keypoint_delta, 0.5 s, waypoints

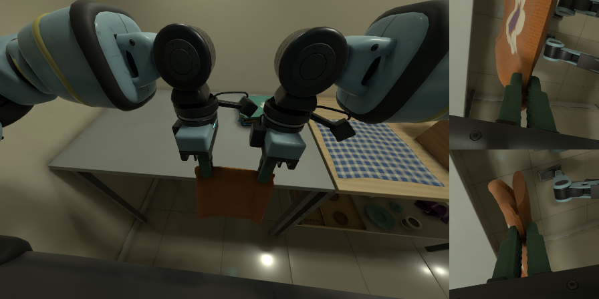R 82 273 170, -9 98 -18, -9 -19 -98, 8. L -37 273 183, 5 98 -19, -9 -19 -98, 7. Base. Head 6 49. Camera 1253, 0 75 66, 100 0 0

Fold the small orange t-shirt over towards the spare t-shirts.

R499569495502501515502503505 L499569495502503505502501515 B500500500 E501500
